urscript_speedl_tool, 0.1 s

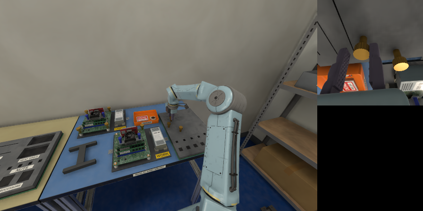R 92 489 622, 0 100 0, 34 0 -94, 32. Camera 526, 0 53 85, 100 0 0

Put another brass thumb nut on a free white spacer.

speedl(in_tool([0.000, 0.000, 0.000, 0.00, 0.00, 0.00]), a=5)
rq_move(143)
